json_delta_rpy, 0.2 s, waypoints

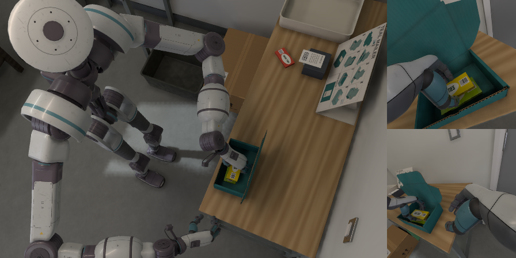R 601 -284 947, -11 71 -69, 99 15 0, 32, tips 21 32 153, 29 84 155, 6 84 154. L 625 1 839, -1 1 -100, -100 -4 0, 49, tips 22 -21 153, 30 -90 154, 6 -91 154. Base. Camera 783 -402 2535, -23 28 -93, 91 39 -11

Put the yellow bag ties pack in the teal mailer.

{"right": {"position": {"x": -0.3, "y": -0.3, "z": -0.6}, "rotation": {"roll": 0.1, "pitch": 0.0, "yaw": 0.0}, "thumb": {"thumb_x": -0.2, "thumb_y": 0.1, "thumb_z": 0.0}, "index": {"index_x": -0.1, "index_y": -0.3, "index_z": 0.3}}, "left": {"position": {"x": 1.3, "y": 0.7, "z": -21.0}, "rotation": {"roll": -0.2, "pitch": -0.3, "yaw": 0.0}, "grip": 0.29, "thumb": {"thumb_x": 1.3, "thumb_y": -17.0, "thumb_z": -2.9}, "index": {"index_x": -0.3, "index_y": 10.6, "index_z": -1.9}, "middle": {"middle_x": 0.1, "middle_y": 5.3, "middle_z": -1.1}}, "base": {"forward": 0.1, "left": -0.1, "turn_left": 0.0}}
